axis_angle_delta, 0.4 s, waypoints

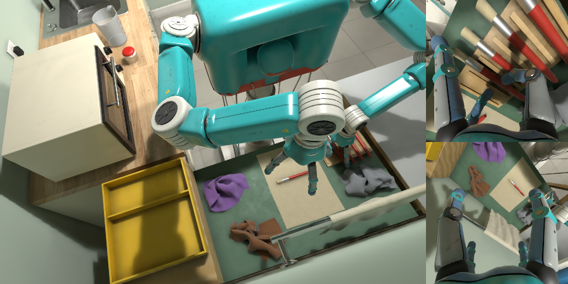R 476 -88 1208, 0 0 -100, 0 100 0, 126, tips 0 -73 123, 72 0 123, 0 72 123, -72 0 123. L 312 217 778, 0 1 -100, 3 100 1, 24, tips 0 19 111, 92 0 112, 0 -18 111, -90 0 114. Base. Camera 670 -264 1773, -48 0 -88, 25 96 -14

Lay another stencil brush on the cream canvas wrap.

right position: 0.0 0.0 0.0
left position: 0.1 0.0 -1.5; rotation: 0.00 0.00 -1.00 3.5; gripper: 2.4; thumb: 0.0 0.0 0.0; index: 0.4 0.0 -0.4; middle: 0.0 0.0 0.0; ring: -0.4 0.0 -0.4
base: 0.0 0.0 0.0
